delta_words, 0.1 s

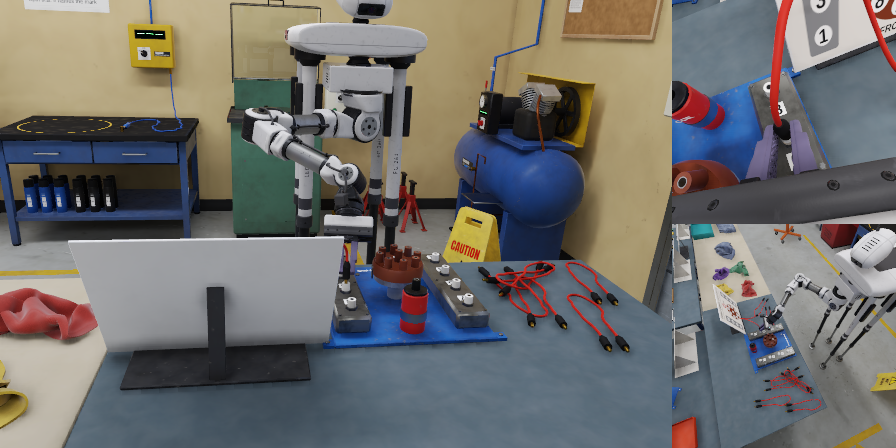R 43 498 1108, -2 74 -67, -100 0 3, 15. Base. Camera 605, 1 33 94, 100 -4 0

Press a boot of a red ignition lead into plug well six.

R down 5 close 15 B500500500
